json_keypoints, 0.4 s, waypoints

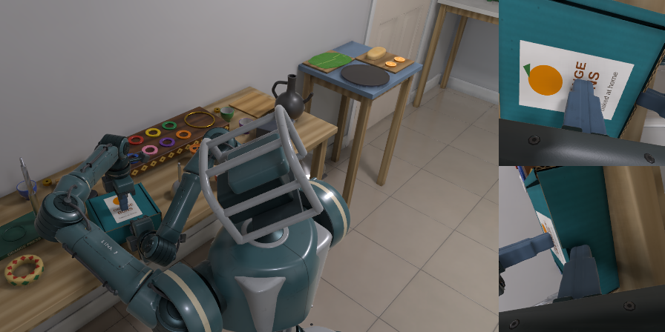R 430 96 52, 89 -17 -42, -41 9 -91, 0. L 512 77 76, 2 0 -100, -98 21 -2, 0. Base. Camera -449 540 980, 57 -57 -59, -69 -72 4
{"right": {"points": [322.5, 116.6, 101.6, 433.7, 94.9, 60.7, 425.5, 96.6, 42.5]}, "left": {"points": [509.9, 76.7, 195.9, 502.1, 78.6, 75.8, 521.6, 74.4, 76.1]}, "base": [0.0, 0.0, 0.000]}

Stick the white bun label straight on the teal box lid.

{"right": {"points": [324.8, 117.5, 101.2, 435.5, 94.1, 59.9, 427.2, 95.8, 41.8]}, "left": {"points": [484.8, 82.7, 200.5, 474.2, 84.3, 80.6, 494.0, 80.2, 80.5]}, "base": [0.0, 0.4, -0.001]}
